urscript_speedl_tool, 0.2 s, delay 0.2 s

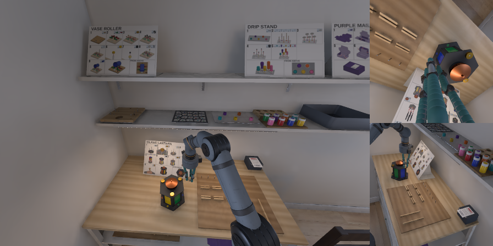R 34 719 563, 0 100 0, -31 0 -95, 24. Base. Camera 915, 0 47 88, 100 0 0

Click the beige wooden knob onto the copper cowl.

speedl(in_tool([-0.179, 0.069, -0.067, 0.00, 0.01, -0.14]), a=5)
rq_move(227)
set_base([0.000, 0.000, 0.00])
